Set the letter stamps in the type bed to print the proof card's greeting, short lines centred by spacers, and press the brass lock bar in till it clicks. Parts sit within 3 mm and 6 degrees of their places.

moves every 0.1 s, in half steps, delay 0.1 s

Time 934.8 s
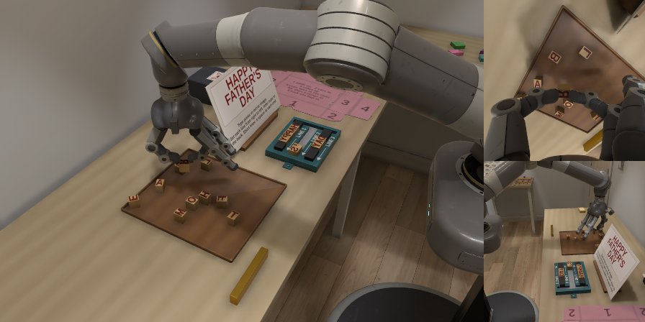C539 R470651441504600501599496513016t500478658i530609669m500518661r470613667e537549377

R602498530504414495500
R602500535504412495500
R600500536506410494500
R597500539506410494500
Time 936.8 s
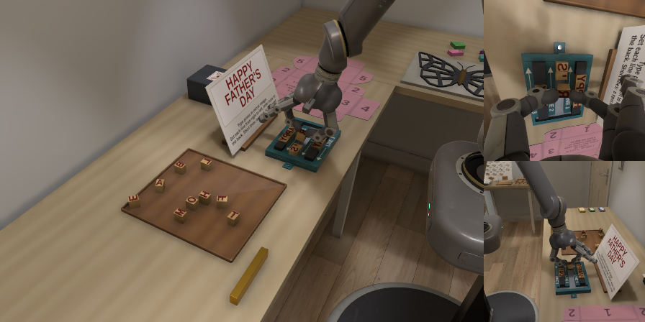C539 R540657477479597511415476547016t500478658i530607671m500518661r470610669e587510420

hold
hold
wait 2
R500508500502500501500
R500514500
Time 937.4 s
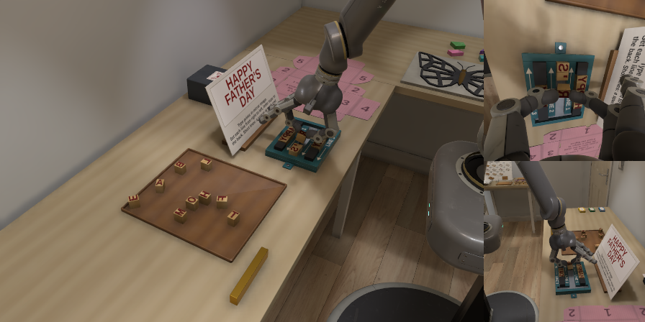C539 R540658477479597512415476547016t500478658i530607671m500518661r470610669e586510421

R500516500502500501500
R499514502
R500512500
R500508500
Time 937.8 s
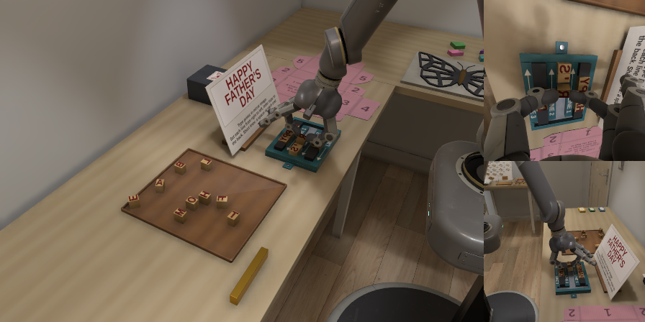C539 R540661477478597513415475547016t500478658i530607671m500518661r470610669e585512423

R503504499
R503502499499500497500
R500502500495500494500
R496502501495500490500
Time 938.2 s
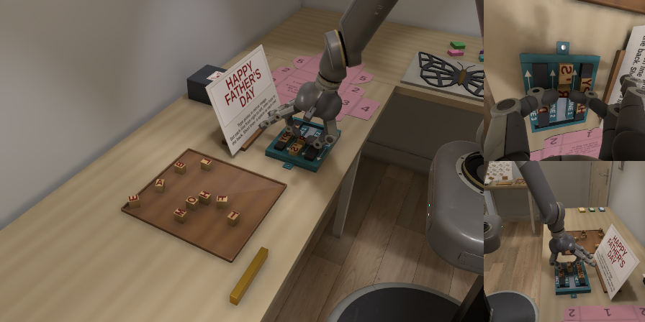C539 R541662476479597512415476547016t500478658i530607671m500518660r470610669e585512423

R496504501493500487500
R496506501493500487500
R495506503493500487500
R496506501493500489500
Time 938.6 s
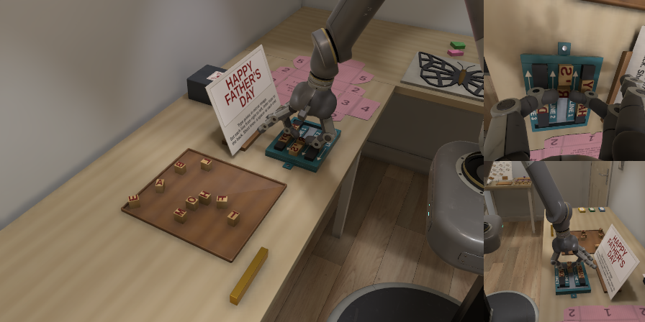C539 R540663477487599508414485548016t500478658i530607671m500518660r470610669e578514422

R494508498495500490500
R496508499497500491500
R497506497
hold
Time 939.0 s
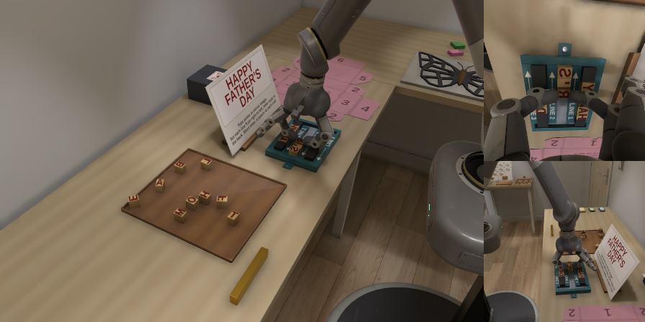C539 R539664477495600503413494549016t500479658i530607671m500518661r470610669e572517421

R499504497
hold
hold
R500504500
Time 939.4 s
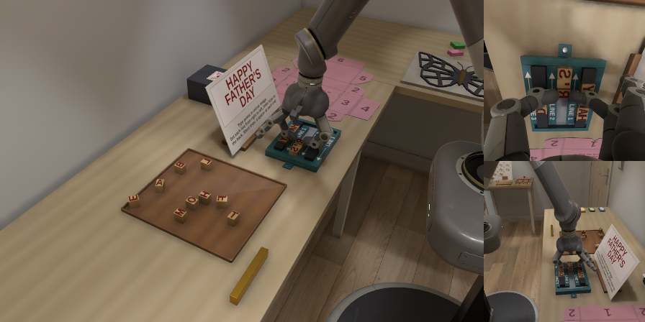C539 R539664476496600503413495549016t500479657i530607671m500518661r470610669e572517421

Rt500502499m500497498r500503498
Rt500501500m500499500r500501499
R500502500t500499500m500501500r500501500
Rt500497500m500502500r500499501
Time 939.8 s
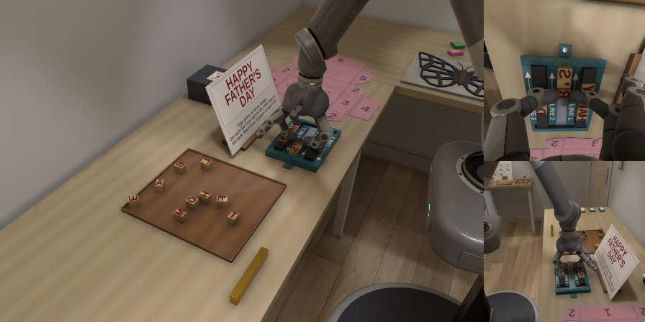C539 R539664476496600503413495549016t500479657i530607671m500519661r470611668e572517421

R500500500t500496500m500503500
R500490500m500503500
R501476498499502502500
R498458493499506502500t500499501i500507496r500506496
